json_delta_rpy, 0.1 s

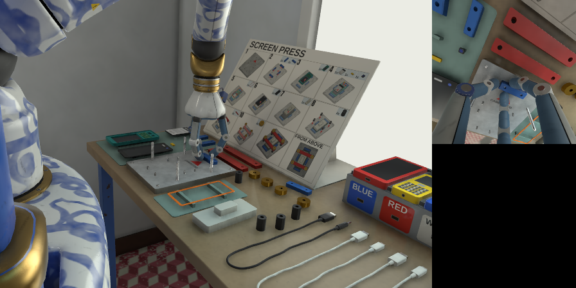R 354 -391 25, 0 -1 -100, -97 -24 1, 22, tips 0 -18 146, 17 10 146, -16 9 146. Base. Camera -441 -117 359, 88 -33 -35, -33 -94 6

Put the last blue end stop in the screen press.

{"arm": {"position": {"x": 0.0, "y": 0.0, "z": 4.0}, "grip": 0.17}}
